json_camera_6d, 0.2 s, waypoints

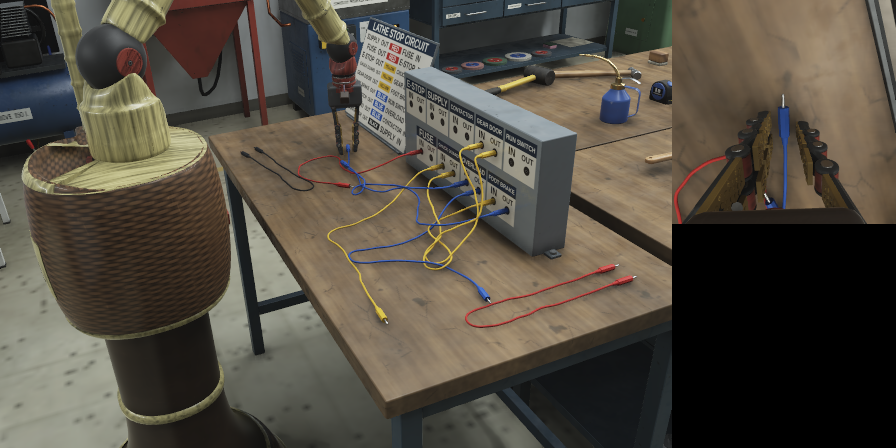R 34 -224 1875, 7 88 48, 100 -8 0, 26. Base. Camera 716, -7 -88 -47
{"arm": {"position": [0.034, -0.224, 1.875], "rotation": [-0.039, -0.474, 0.880, 0.997, -0.076, 0.004], "gripper": 0.026}, "base": [0.000, 0.000, 0.000]}

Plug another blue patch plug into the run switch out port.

{"arm": {"position": [0.033, -0.222, 1.877], "rotation": [-0.039, -0.474, 0.880, 0.997, -0.076, 0.004], "gripper": 0.016}, "base": [0.000, 0.000, 0.000]}
